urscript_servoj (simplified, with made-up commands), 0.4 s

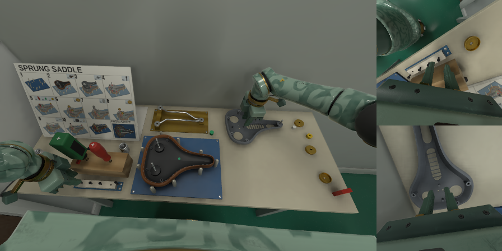R joints 73 28 -93 64 -125 82 -81, 546 -217 46, 0 1 -100, -100 -10 0, 26. L joints 106 93 -148 126 72 -54 13, 257 396 59, 10 -10 -99, 70 71 0, 24. Torso joints 379. Base. Camera 123 5 615, 56 4 -83, 6 -100 0
right: servoj([1.2740, 0.4899, -1.6222, 1.1132, -2.1889, 1.4367, -1.4147])
right: rq_move(194)
left: servoj([1.8540, 1.6284, -2.5762, 2.1943, 1.2622, -0.9350, 0.2227])
left: rq_move(199)
set_torso([0.379])
set_base([0.000, 0.000, 0.0000])

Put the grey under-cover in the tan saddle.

right: servoj([1.2692, 0.4860, -1.6218, 1.0991, -2.1868, 1.4296, -1.4244])
